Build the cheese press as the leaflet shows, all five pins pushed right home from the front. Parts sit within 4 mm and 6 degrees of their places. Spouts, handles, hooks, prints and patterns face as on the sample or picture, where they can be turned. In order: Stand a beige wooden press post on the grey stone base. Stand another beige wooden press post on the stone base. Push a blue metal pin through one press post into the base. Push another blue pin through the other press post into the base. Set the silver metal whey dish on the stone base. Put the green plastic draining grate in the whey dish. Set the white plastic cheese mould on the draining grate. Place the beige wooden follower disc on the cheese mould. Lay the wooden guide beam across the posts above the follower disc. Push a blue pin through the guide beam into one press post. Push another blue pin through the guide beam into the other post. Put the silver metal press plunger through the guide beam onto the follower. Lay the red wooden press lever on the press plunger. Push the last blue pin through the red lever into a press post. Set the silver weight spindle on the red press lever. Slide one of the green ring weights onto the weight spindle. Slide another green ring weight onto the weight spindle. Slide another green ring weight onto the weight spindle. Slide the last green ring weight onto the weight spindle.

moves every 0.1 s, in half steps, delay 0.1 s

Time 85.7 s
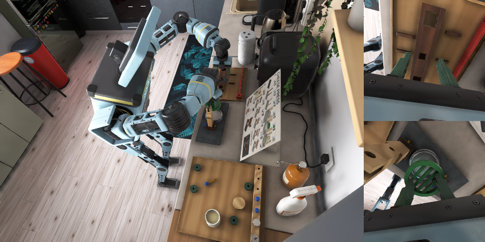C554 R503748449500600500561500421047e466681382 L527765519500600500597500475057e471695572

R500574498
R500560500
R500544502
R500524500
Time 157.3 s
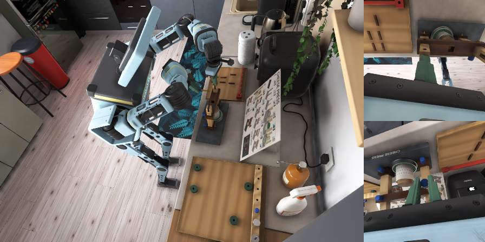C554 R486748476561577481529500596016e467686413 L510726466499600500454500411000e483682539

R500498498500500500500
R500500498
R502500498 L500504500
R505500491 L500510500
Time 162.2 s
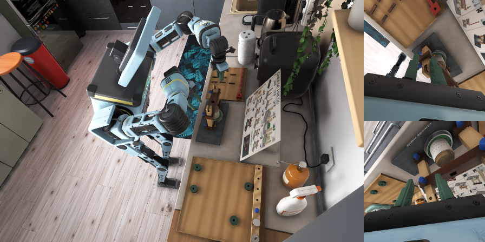C554 R482739439542587474568488572046e464678379 L518728474500600500539500408024e481680543

R480502441514536510500 L520516521500440500500
R480502442516534510500 L520514521500440500500e499500506
R478504441516534510500 L520516521500438502500e497494505
R480504441516534510500 L517514519500440502500
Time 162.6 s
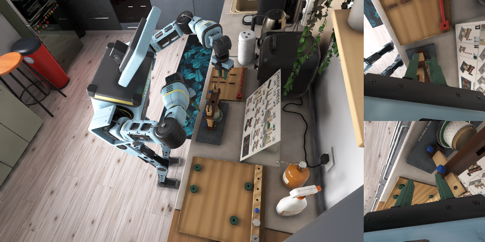C554 R477739426529593475585487551046e460681365 L523732479500600500576500435024e481681545

R484502440515534508500 L520514521500440500500
R485504438515534508500 L520518521502438500500
R490504439515534506500 L520516521502440500500
R493504436515534506500 L520516521500440500500e499498504
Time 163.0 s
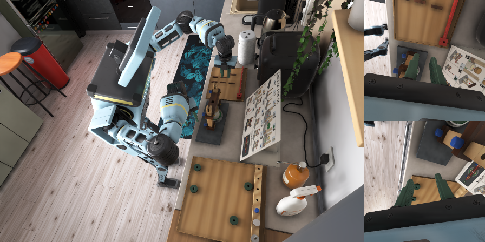C554 R474740413518596481596488526046e452685349 L527735483500600501597500475024e481682546

R495504436517534503500e442518435 L518516521500438500500
R501504433516536501500e437516438 L517516519500438500500
R505504432516534501500 L519514519500440500500
R509508432516534501500 L520520521500440500500
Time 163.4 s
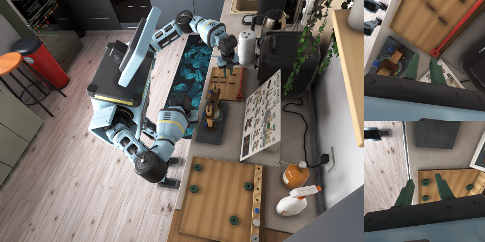C554 R473740399512599489599488499046e440689335 L531738488500600500598500521024e481681547

R512508429514534500500 L520522521500440502500
R518504428514534498500 L520520521500440500500
R522506427515536495500 L518520523500438500500
R526508425513536494500 L520520523500438500500e499504504
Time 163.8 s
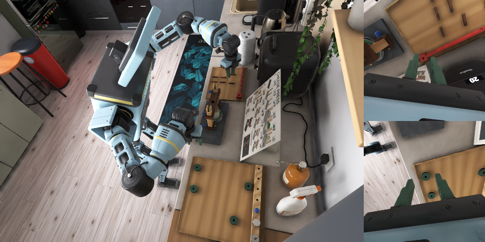C554 R476741386510599497596489475046e426695325 L535742492500600500582500557024e481683548

R530508424513534494500 L520522521500438500500e504504497
R534508423513534492500 L519522519500438500500e502506500
R538508423512536490500 L520524521500440502500e504508497
R544506422510534488500 L520522521500440500500
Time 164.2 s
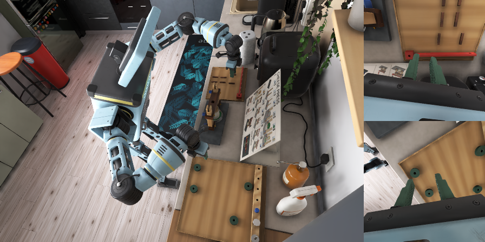C554 R484743368516599505584489447046e415700319 L540747497500600500543500590024e481685549

R547508419510534488500 L518522521500438500500
R551510418510534488500 L520524521500438500500
R553510418510534486500 L520524521500440500500
R553510418510534484500 L520524521500440502500e505506491
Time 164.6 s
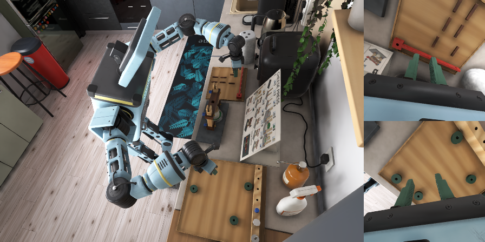C554 R495745350526596508566488426046e409703317 L544752502500600499498501600024e482687548

R553508418510534484500 L518522521500440502500
R553510418510534486500 L520522521500438500500
R553510418510534486500 L520526521502440500500
R553508418510534484500 L520522521502440500500
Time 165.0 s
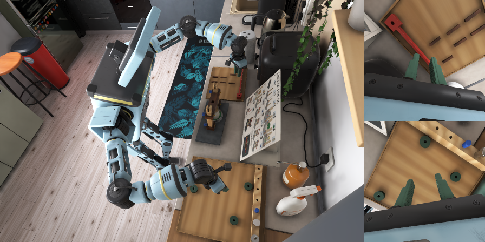C554 R506747333538592508544489411046e409704317 L548757506499600499454500589024e483689547

R553508418510534484500 L519522519500440500500
R555508418510534486500 L520524521500440500500e505512491
R555508420510534486500 L520524521500440500500e504508489
R555508420510534484500 L518522521500442500500
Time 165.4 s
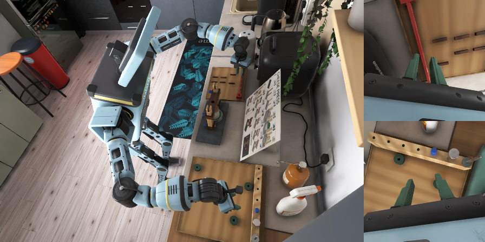C554 R518749315549587504519494402046e413706318 L552762511499600499420500560024e484692546

R550508423508532487500 L517520517500448500500
R540504438506526489500e539498516 L512514512500462500500
R528502461505518491500 L507508507500476500500
R513500482 L503504506
